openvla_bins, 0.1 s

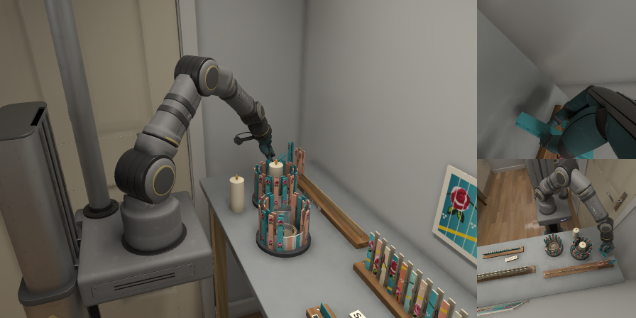R 117 15 1296, 38 92 13, 14 -19 97, 3, tips 13 28 104, 15 49 106, 5 38 53. Base. Camera 634, -2 -90 -43

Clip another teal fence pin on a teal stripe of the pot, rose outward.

127 127 128 127 140 120 0 128 128 128 128 128 128 128 128 128 128 128 128
